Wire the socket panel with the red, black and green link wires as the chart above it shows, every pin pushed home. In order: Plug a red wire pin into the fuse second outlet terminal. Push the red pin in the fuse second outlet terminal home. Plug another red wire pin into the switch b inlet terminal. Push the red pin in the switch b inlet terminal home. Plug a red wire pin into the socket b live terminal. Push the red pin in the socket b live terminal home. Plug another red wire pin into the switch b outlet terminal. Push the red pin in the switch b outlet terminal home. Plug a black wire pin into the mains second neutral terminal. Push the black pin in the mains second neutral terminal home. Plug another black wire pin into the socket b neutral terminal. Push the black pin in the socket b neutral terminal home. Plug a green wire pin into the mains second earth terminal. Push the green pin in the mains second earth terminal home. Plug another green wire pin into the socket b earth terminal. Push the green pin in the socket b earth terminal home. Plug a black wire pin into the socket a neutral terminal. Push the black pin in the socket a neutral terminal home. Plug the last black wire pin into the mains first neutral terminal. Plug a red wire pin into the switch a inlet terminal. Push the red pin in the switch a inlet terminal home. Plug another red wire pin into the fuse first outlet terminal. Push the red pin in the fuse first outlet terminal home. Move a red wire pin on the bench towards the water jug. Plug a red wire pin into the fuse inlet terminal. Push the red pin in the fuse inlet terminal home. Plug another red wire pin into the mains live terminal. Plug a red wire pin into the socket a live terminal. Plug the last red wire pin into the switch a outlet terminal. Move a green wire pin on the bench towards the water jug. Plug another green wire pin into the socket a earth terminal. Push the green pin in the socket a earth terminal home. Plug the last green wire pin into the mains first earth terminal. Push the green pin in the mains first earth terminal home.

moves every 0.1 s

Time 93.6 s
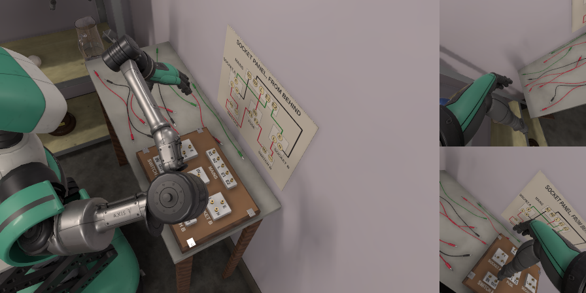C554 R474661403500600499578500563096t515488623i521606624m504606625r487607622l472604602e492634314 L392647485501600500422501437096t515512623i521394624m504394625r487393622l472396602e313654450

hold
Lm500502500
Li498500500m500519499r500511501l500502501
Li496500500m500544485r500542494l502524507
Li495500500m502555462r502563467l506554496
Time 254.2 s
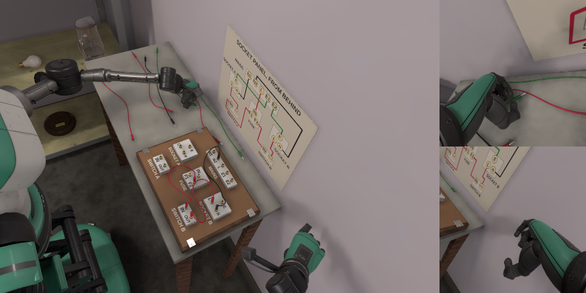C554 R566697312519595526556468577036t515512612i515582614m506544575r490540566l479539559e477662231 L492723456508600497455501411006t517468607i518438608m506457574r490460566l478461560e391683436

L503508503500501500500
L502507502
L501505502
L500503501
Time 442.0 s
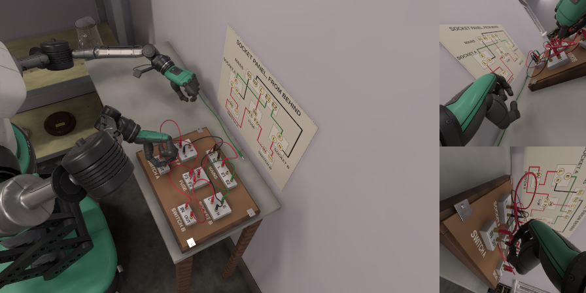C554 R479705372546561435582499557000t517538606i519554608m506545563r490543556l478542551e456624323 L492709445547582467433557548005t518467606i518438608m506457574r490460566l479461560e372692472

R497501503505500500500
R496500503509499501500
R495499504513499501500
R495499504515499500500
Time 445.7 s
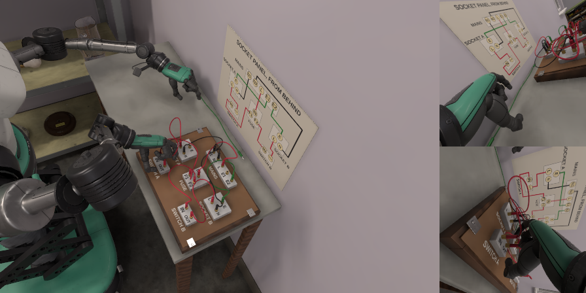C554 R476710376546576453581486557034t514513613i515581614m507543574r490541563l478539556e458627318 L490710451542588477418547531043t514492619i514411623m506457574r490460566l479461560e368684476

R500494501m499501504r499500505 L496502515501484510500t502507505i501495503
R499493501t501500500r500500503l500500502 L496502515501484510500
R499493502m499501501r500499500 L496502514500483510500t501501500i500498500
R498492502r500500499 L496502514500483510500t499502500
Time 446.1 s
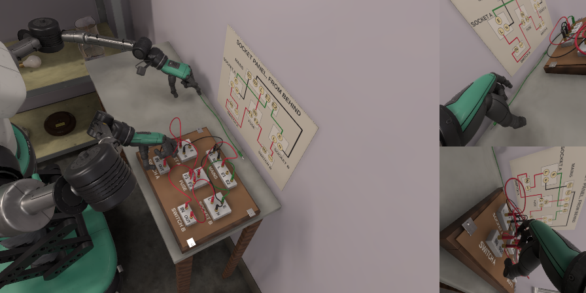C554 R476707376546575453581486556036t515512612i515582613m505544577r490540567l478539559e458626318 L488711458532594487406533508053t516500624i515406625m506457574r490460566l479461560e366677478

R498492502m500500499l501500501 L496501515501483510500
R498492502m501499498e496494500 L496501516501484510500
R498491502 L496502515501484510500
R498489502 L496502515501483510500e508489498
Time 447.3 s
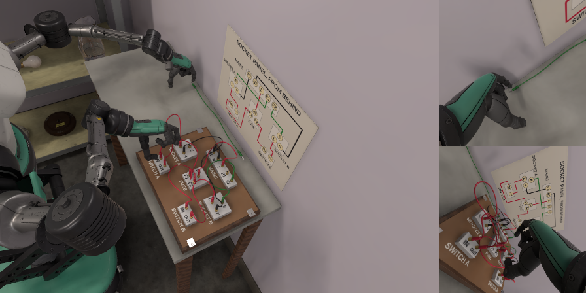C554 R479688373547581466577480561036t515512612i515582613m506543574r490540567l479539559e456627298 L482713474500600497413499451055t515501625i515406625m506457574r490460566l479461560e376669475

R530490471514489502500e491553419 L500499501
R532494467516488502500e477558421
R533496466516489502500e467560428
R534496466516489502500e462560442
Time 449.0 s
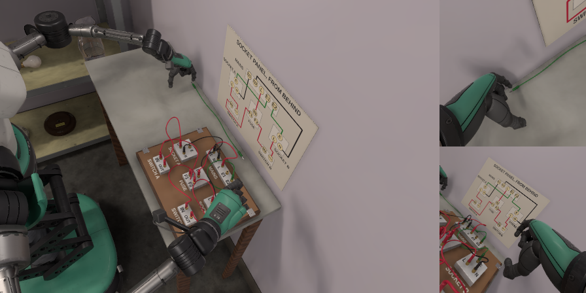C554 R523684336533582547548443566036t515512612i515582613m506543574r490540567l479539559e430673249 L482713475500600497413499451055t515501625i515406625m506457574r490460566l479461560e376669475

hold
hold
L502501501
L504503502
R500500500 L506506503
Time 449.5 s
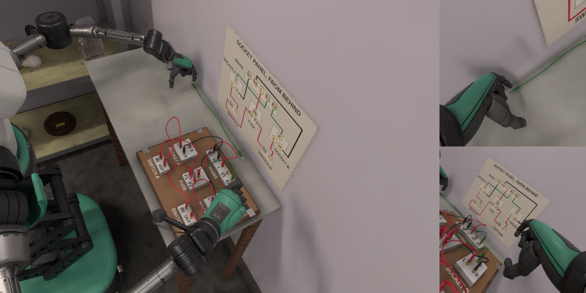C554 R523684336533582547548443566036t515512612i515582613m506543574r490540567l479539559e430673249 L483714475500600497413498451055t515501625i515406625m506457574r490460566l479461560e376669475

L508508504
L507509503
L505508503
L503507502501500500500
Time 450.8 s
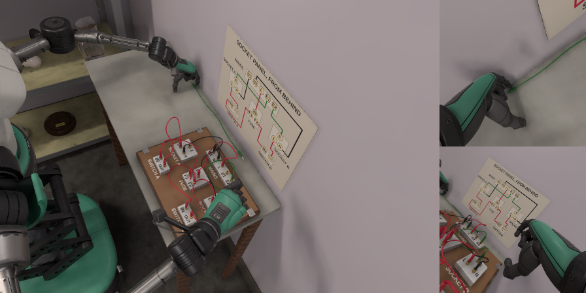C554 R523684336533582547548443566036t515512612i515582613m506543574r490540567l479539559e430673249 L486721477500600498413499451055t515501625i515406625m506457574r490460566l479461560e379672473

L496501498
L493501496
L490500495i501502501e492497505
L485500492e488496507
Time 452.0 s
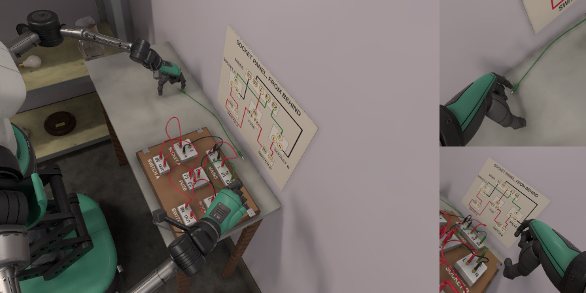C554 R523684336533582547548443566036t515512612i515582613m506543574r490540567l479539559e430673249 L473719469500600498413499451054t515501625i515407626m506457574r490460566l479461560e368671479

hold
hold
Li500499499
hold
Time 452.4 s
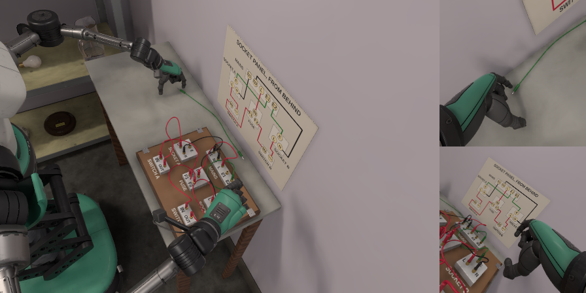C554 R523684336533582547548443566036t515512612i515582613m506543574r490540567l479539559e430673249 L473718469500600498413498451055t515501625i515406626m506457574r490460566l479461560e368671479

Lt500499500
L500495500t500495499i500505498
L499489500500501500500t500491494i500511489
L499483499500504500500t500488487i501515483
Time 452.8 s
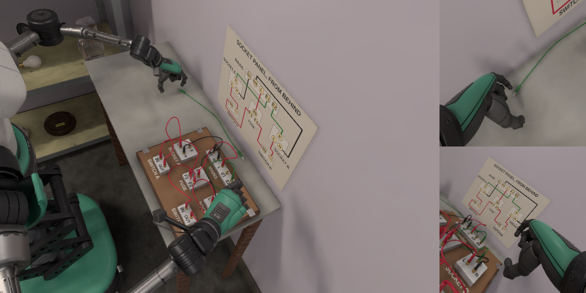C554 R523684336533582547548443566036t515512612i515582613m506543574r490540567l479539559e430673249 L473716470500600498413499451046t515496623i515413622m506457574r490460566l479461560e368670479

L499480499499508500500t501489484i501511486
L500480499499512499500t501491488i501510493
L500483499499516499500t501489493i501510498e493493503
L500487498499518499500t501490497i501511499
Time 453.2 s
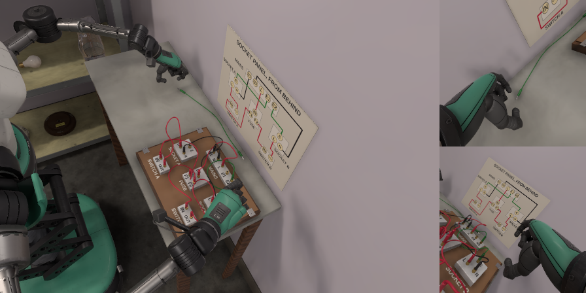C554 R523684336533582547548443566036t515512612i515582613m506543574r490540567l479539559e430673249 L473708469500600497405499470022t517480607i517430608m506457574r490460566l479461560e366668479

L500489498498519500500t501489499i501511500
L499489498498520500500t501492500i501505500
L499489498498520499500i500504500
L499490498498519499500t500496500
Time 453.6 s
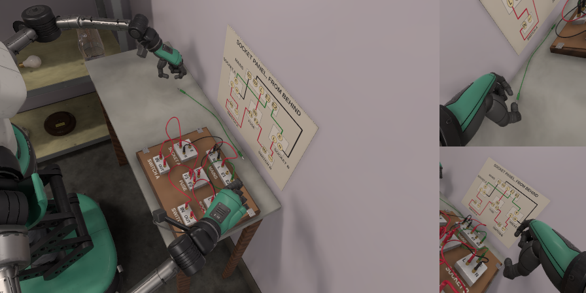C554 R523684336533582547548443566036t515512612i515582613m506543574r490540567l479539559e430673249 L473703468500600494400500498008t518470607i518437608m506457574r490460566l479461560e365667480

L500491498499517499500t499504499i500504499m500500499r500500499l500500499
L500493499499513500500t499504500i500501500m500499500r500500499l500501500
L500495499499509500500t500498500m500499500r501500500
Lt501496499i501503498m500500499r500500499l500500499
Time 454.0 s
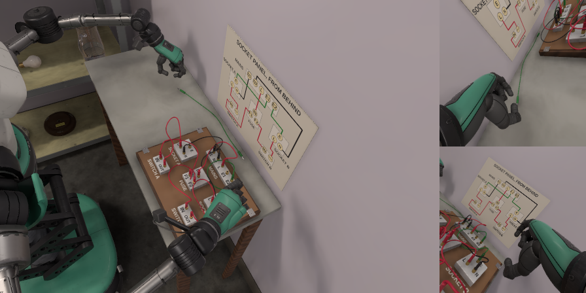C554 R523684336533582547548443566036t515512612i515582613m506543574r490540567l479539559e430673249 L473701467499600493401500515008t517471607i518439608m506456574r491460566l479461560e367668479

Lt501500500i500499500m500500501r500500501l500499500
L499500500500500500500t501500500i500499500m500500501
Lt500499501m500500501r500500501l500500501
Rt500501498i500498498 Lt500497500
Rt501507494i501493494 L501500501500498500500
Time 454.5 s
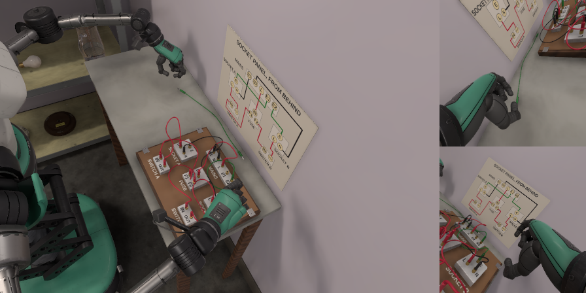C554 R523684336533582547548443566036t515512612i515582613m506543574r490540567l479539559e430673249 L473701467499600493401500515006t518469607i518438608m506456574r490460566l479461560e367668479

R499499500500499500500t502512494i502488495 L501502501500496500500
Ri502489497 L501504501500492500500
Rt501510499i501491500 L502506501500488500500
Rt501508500i500495500 L503508501500485499500
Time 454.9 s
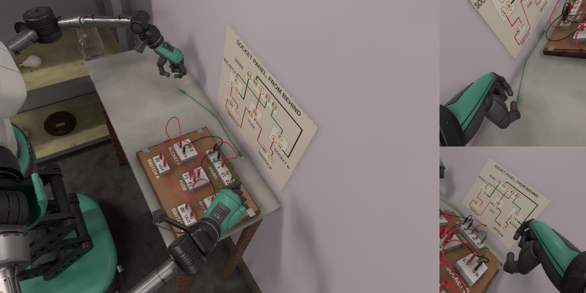C554 R523684336533582547548443567017t517524606i517569608m506543574r490540567l479539559e430673249 L473703468500600493400500504005t518468606i518438608m506456574r490460566l479461560e366668479

Ri501495500 L504509502500483499500e498497501
Rt501504500i501495500 L504510502500482500500
Rt499496499i500497499r500500499 L504509502500481499500
Rt500496500i500499500 L504510502500481499500
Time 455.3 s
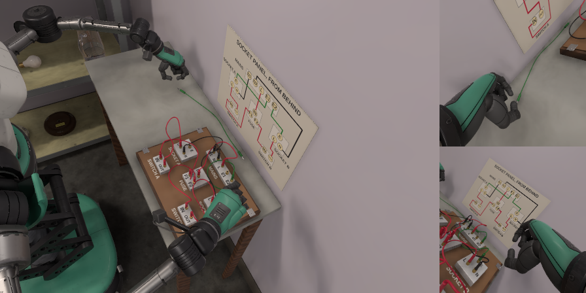C554 R523684336533582547548443567008t517530606i518563608m506543574r490540567l479539559e430673249 L475707469503600493402501479005t518467606i518438608m506456574r490460566l479461560e366668479

R499500500t500501500i500499500 L504510502500481500500
L504510502500481500500
R500500500t500505500 L503510502500481500500
Rt500503499i500496499m500500499 L504510502500482500500
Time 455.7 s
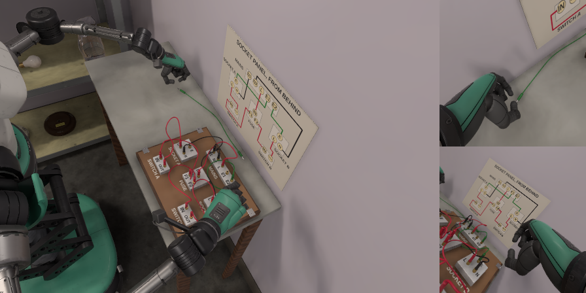C554 R523684336533582547548443567007t517531607i518563608m506543574r490540566l479539559e430673249 L477711470505600493412501453005t518467606i518438608m506456574r490460566l479461560e369669478

Rt500501500i500499500m500501500 L504510502500482500500
Rt500501499i500498499m500501500 L504510502501481499500e511499494
Rt500500501i500501500m500500501 L504510502501481499500
L503509502500483500500
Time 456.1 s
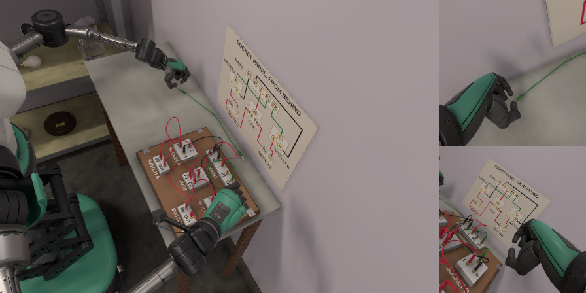C554 R523684336533582547547443567005t517532606i518561607m506544574r490540566l479539559e430672249 L479715471507600495428502431005t518467606i518438608m506456574r490460566l479461560e374669476

L502512501500485500500
L503510501500489500500
Rt500500499 L502509500500493500500
L500506500
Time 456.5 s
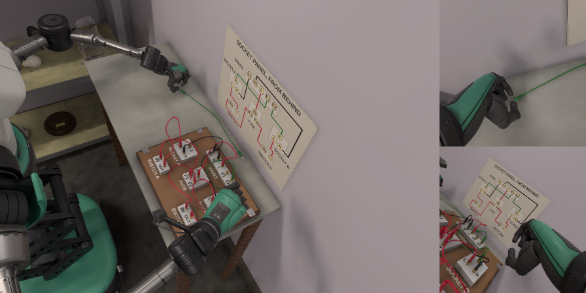C554 R523684336533582547548443567005t517532607i518562608m506544575r490540566l479539559e430673249 L480719471508600496440501420005t518467606i518438608m506456574r490460566l479461560e378671474

L499505500
hold
hold
hold
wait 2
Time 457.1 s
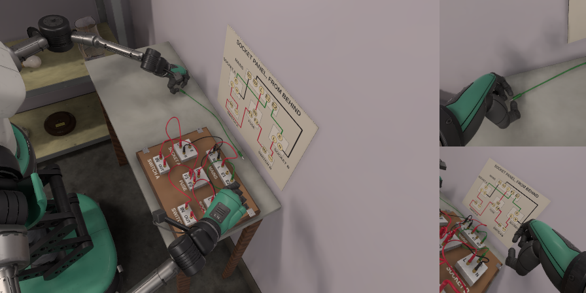C554 R523684336533582547548443567005t517532606i518562608m506544575r490540566l479539559e430673249 L480721471508600496441502419005t518467606i518438608m506456574r490460566l479461560e378671474

L501502502
L503505503
L504508503
L505508503
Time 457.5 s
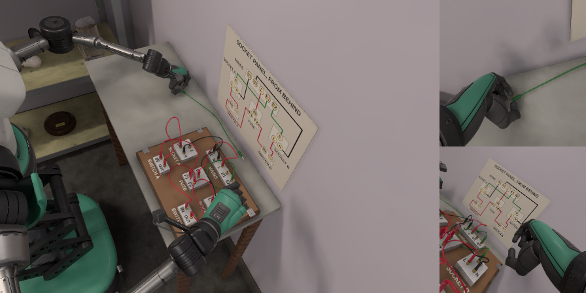C554 R523684336533582547548443567005t517532606i518562608m506544575r490540566l479539559e430673249 L481724472508600496441501419005t518467606i518438608m506456574r490460566l479461560e378672473

L504508503
L502507502
L501505502
L501503501
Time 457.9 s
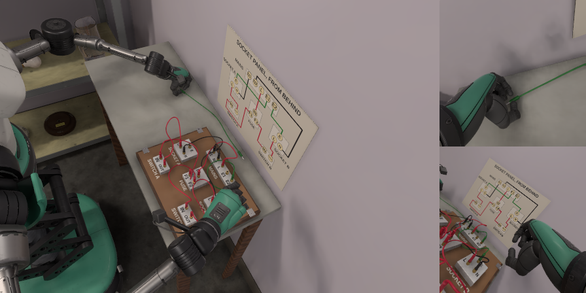C554 R523684336533582547548443567005t517532606i518562608m506544575r490540566l479539559e430673249 L482726473508600496441502420005t518468606i518438607m506456574r490460566l479461560e379673473

L500503501
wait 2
L500502500t500496501i500504501
L500501500
Li500505500
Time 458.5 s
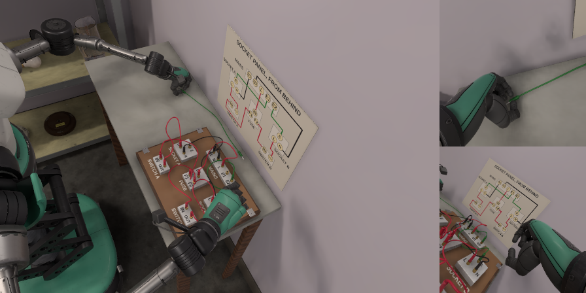C554 R523684336533582547548443567005t517532606i518562608m506544575r490540566l479539559e430673249 L482726473508600496441502419001t518465606i518441608m506456574r490460566l479461560e379674473

Lt500498500i501505500
Li501505500
Lt500498500i500502500
Lt500501499i500501499r500500499l500500499
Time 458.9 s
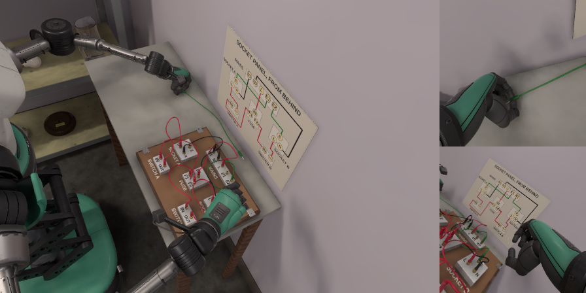C554 R523684336533582547548443567005t517532606i518562608m506544575r490540566l479539559e430673249 L482726473508600496441502419000t518464606i519445608m506456574r490460566l479461560e379674473

Lt500498498i500503498m500500497r500500497l500500498
Lt501496497i501505497l501500497
L499501500i501504498m500500497r500500497
Lt501495498i501505498m500500497r500500497l501499497
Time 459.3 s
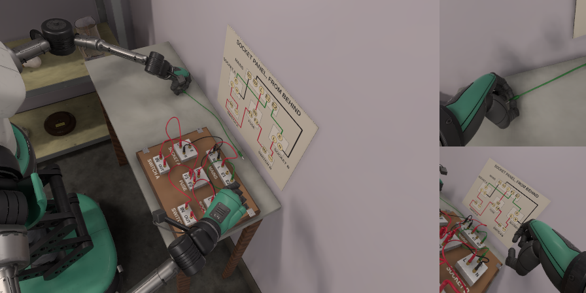C554 R523684336533582547548443567005t517532606i518562608m506544575r490540566l479539559e430673249 L482726473508600496441502419000t518463605i519446607m506456572r490460564l479461558e379674473

L498499501m500500497r500500497
L497496503m500500497r500500497l500500498
L494493509500501500500t500495498m500500497r500500497l500500498
L490491514500503500500
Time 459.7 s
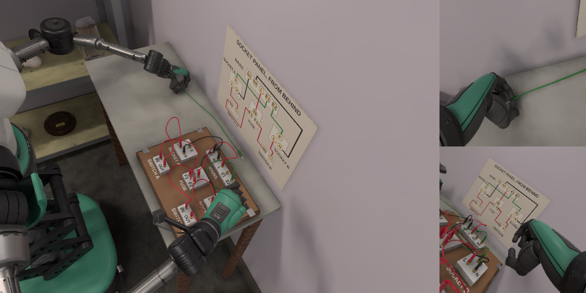C554 R523684336533582547548443567005t517532606i518562608m506544575r490540566l479539559e430673249 L481725475508600496440502420000t518463605i519446607m506456568r490460560l479460554e378673474

L484492520500505500500i501506497m500500497r500499497l500499498e479494513
L479495525500507500500e473494515
L476498529500509500500m500500497l500499498e468497515
L475498531500510500500m500499498r499499499e466498513
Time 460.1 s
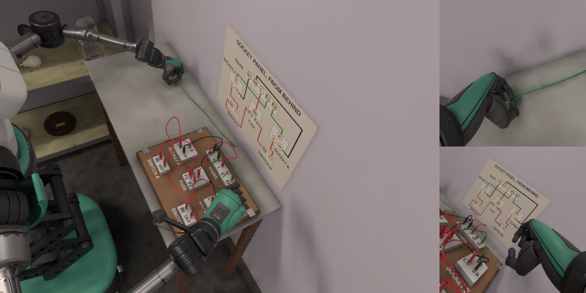C554 R523684336533582547548443567005t517532606i518562608m506544575r490540566l479539559e430673249 L473723485507600496433502426000t518463605i519446608m507456565r491459557l478459552e367671479

L474499531500510500500e467499511
L474498531499510500500e468498509
L474499531499510500500r500498499l500499499
L474499531500510500500
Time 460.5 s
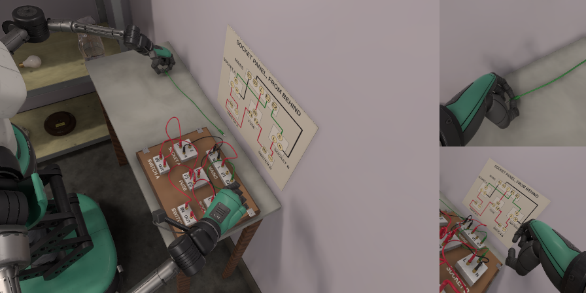C554 R523684336533582547548443567005t517532606i518562608m506544575r490540566l479539559e430673249 L463722496507600495424502435000t518463606i519446608m507455563r490459556l478459551e353671483

L474499531500509500500
L475499530500509500500
L478501527500508500500
L482503522500507500500
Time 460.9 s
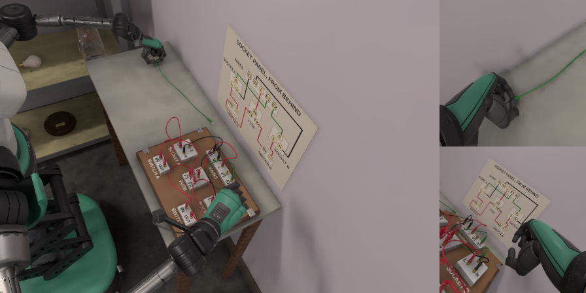C554 R523684336533582547548443567005t517532606i518562608m506544575r490540566l479539559e430673249 L451722509506600494415502447000t518463606i519446608m507455563r490457556l478458551e343671483

L487506516
L491507511
L494506506
L497504503500501500500
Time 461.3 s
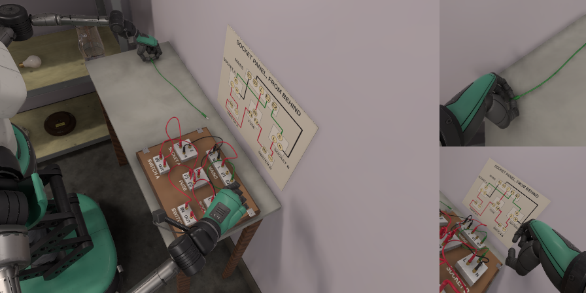C554 R523684336533582547548443567005t517532606i518562608m506544575r490540566l479539559e430673249 L446725514506600494413502450000t518463606i519446608m507455563r490457556l478458551e340671483

L499502501
hold
hold
Lt501496499i501504498
